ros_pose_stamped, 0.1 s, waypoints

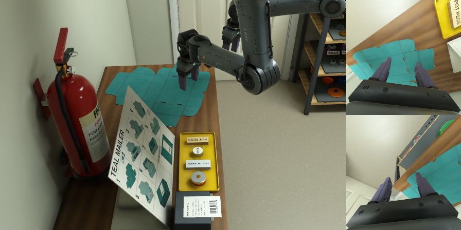R 280 -158 150, 11 5 -99, 10 99 6, 64. L 310 129 150, 10 -7 -99, 11 99 -6, 64. Base. Camera -395 1117 1025, 48 -59 -65, -81 -58 -7
right_pose: {position: {x: 0.2805, y: -0.1576, z: 0.1502}, orientation: {x: 0.052, y: 0.997, z: 0.027, w: 0.053}}
right_gripper: {position: 0.0640}
left_pose: {position: {x: 0.3103, y: 0.1287, z: 0.1500}, orientation: {x: 0.051, y: 0.997, z: -0.033, w: 0.050}}
left_gripper: {position: 0.0640}
base: {forward: 0.0000, left: 0.0000, turn_left: 0.000}

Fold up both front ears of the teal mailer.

right_pose: {position: {x: 0.2812, y: -0.1581, z: 0.1500}, orientation: {x: 0.049, y: 0.997, z: 0.024, w: 0.052}}
left_pose: {position: {x: 0.3107, y: 0.1281, z: 0.1500}, orientation: {x: 0.049, y: 0.997, z: -0.032, w: 0.046}}
base: {forward: 0.0316, left: -0.0526, turn_left: 0.215}
